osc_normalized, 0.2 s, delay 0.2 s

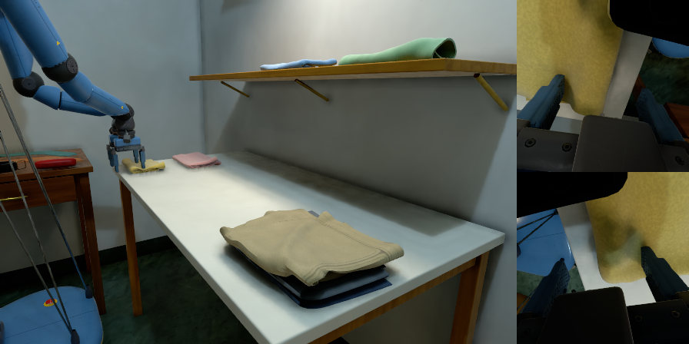R 434 98 27, 2 1 -100, 100 0 2, 93. L 436 227 26, 3 0 -100, -100 0 -3, 93. Base. Camera 160 -1315 350, 52 82 -25, 84 -54 0

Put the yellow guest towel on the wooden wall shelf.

[-0.023, -0.041, -0.005, 0.000, 0.000, 0.000, -0.98, -0.019, -0.043, 0.000, 0.000, 0.000, 0.000, -0.99, 0.000, 0.000, 0.000]
